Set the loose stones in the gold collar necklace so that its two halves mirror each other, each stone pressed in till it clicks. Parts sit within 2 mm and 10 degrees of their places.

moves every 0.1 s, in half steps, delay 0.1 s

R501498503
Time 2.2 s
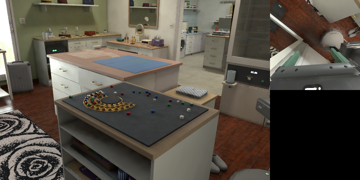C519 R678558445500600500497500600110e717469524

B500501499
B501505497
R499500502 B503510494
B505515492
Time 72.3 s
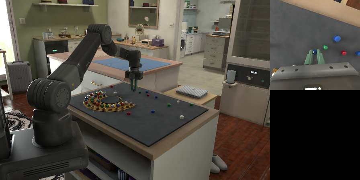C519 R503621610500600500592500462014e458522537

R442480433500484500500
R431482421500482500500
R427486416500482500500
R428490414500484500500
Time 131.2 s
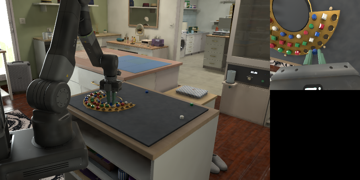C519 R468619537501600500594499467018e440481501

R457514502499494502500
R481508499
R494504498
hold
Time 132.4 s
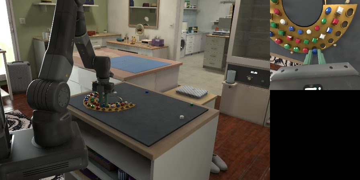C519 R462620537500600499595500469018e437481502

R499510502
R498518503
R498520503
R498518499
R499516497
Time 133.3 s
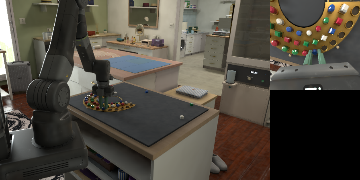C519 R462625538500600499595500469018e438484507

hold
R501510498
R501504498502500501510
R501502498500500500506
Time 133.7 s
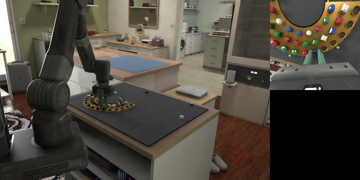C519 R462625538500600500595500469018e438484507

hold
hold
hold
hold
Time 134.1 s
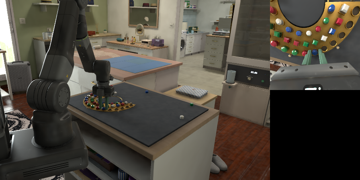C519 R462626538500600499595500469024e438484507

R498498499
R498482499
R502468501
R517470517503500499500
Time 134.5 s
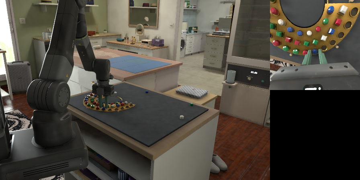C519 R462622538500600499595500469024e437482504

R536482539503500499509
R552488558
R561488569501500498500
R566490573
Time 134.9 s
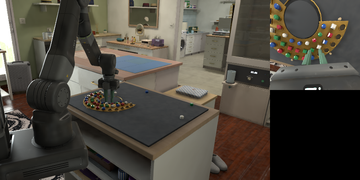C519 R473618550500600501595500469027e442484506

R566492573503500499500
R566494573
R565496574503500499500
R565500574
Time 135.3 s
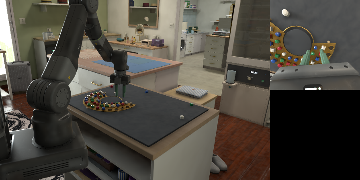C519 R487616567500600502595500469033e450492514

R566500573504500498500
R564502573
R564504573
R565508574503500499500
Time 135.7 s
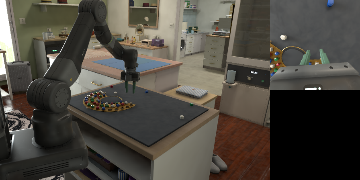C519 R502616584501600503595500469033e457503523

R566508573504500498500
R565510572
R562512572
R560514568503500499500
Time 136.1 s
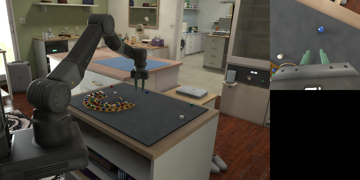C519 R515618598501600504595500469033e463514530

R556514560504500498500
R541512546504500498500
R526508530
R511504512
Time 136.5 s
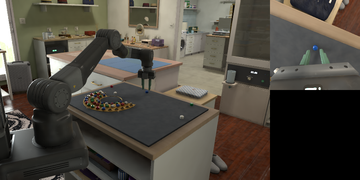C519 R526621611502600506595500469033e470534538

hold
hold
hold
hold
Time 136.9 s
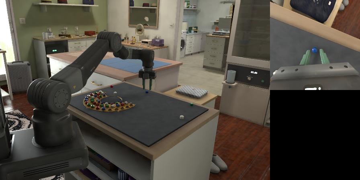C519 R526621612502600506595500469033e471535538

hold
R498498499
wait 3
R498514499
R498528499
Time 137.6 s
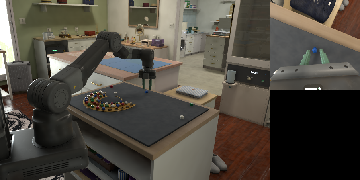C519 R526622612502600506595500469033e471536539

R498526499
R497514498
hold
hold
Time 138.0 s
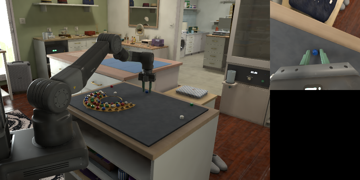C519 R526626612502600506595500469033e471537539

R499500497502500501467
hold
hold
R499500497
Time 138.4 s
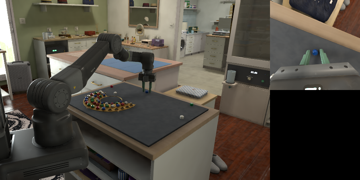C519 R526626612502600507595501469030e471537539

hold
hold
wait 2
R499478497
R496460495
